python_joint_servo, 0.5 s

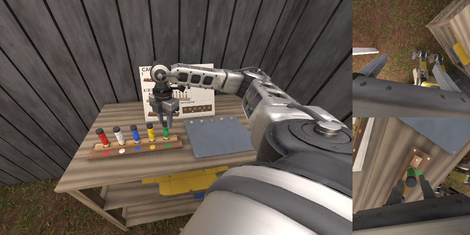R joints 79 64 -73 113 -92 99 -50, 401 -284 113, 0 0 -100, -99 -13 0, 38. L joints -4 127 25 107 131 -95 29, 340 331 318, 0 0 -100, 0 -100 0, 110. Torso joints 408. Base. Head -44 38. Camera 102 -60 435, 57 -54 -62, -69 -72 0
right.servo_j([1.375, 1.118, -1.273, 1.965, -1.600, 1.719, -0.868])
right.gripper.move(0.038)
left.servo_j([-0.074, 2.219, 0.443, 1.860, 2.289, -1.661, 0.498])
left.gripper.move(0.110)
torso.move(0.408)
base.move(0.000, 0.000, 0.000)
head.move(-0.766, 0.669)

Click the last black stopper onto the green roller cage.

right.servo_j([1.433, 1.151, -1.223, 2.026, -1.521, 1.797, -0.829])
left.servo_j([-0.073, 2.218, 0.442, 1.863, 2.289, -1.660, 0.499])
head.move(-0.764, 0.669)
